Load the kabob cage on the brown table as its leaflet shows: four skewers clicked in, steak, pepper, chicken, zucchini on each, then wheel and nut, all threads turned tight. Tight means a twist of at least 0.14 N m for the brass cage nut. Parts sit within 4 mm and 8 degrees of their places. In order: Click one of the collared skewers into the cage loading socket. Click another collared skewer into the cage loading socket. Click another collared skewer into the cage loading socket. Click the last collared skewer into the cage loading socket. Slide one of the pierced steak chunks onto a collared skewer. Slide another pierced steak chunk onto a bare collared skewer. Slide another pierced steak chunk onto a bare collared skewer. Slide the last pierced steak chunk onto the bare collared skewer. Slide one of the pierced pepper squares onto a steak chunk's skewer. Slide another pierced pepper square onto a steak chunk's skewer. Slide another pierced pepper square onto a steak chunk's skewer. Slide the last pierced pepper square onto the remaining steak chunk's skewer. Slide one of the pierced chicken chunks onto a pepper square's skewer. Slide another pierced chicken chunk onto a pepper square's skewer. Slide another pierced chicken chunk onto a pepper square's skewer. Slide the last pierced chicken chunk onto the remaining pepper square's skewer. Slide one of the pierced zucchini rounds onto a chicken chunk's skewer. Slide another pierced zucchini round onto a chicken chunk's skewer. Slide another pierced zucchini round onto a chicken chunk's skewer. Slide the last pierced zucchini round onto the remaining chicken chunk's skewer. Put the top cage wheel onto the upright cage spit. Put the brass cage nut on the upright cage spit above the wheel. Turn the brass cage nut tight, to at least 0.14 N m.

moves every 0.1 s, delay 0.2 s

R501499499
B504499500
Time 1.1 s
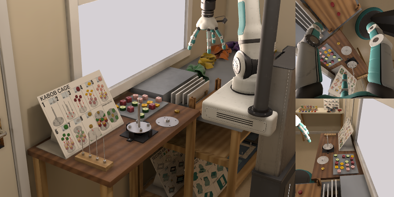C523 R576664797500600500445500417158t500410647i585472647m553573647r447573647l415472647e599562706

B513496500
R499500501 B525493500
B535490500
B540488500
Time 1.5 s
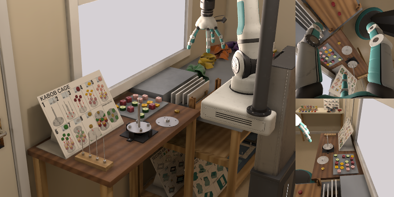C523 R573663801500600500445500417158t500410647i585472647m553573647r447573647l415472647e595562710

B540488500
B535490499
B527492499
B515496500
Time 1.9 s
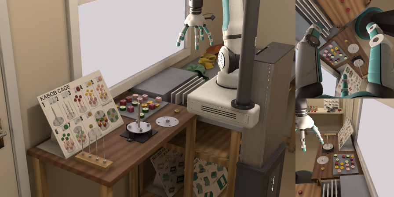C523 R560664816500600500444500417158t500410647i585472647m553573647r447573647l415472647e584562724

hold
hold
hold
hold
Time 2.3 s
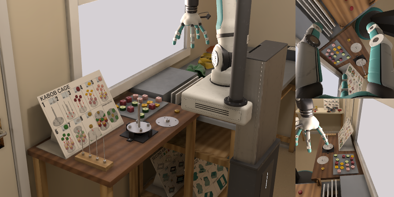C523 R559663818500600500444500417158t500410647i585472647m553573647r447573647l415472647e581562726

hold
hold
hold
hold
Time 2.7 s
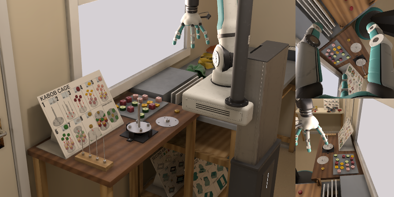C523 R558664818500600500444500417158t500410647i585472647m553573647r447573647l415472647e581562727

R501500499
R501504499e500505500
R501511499e500512500
R500518499e500518500
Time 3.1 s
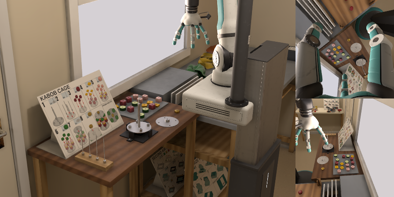C523 R558664818500600500444500417158t500410647i585472647m553573647r447573647l415472647e581563727

R500524500e499521502
R501525500e499521502
R501521500e500520500
R501518499e500520499
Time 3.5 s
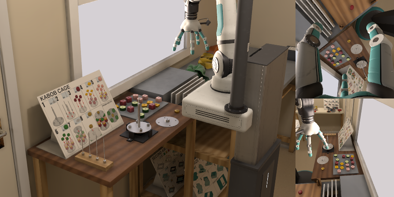C523 R558675818500600500444500417158t500410647i585472647m553573647r447573647l415472647e581572727

R501518499e500520499
R500519499e500520500
R500516499e500520499
R501509499e501515498
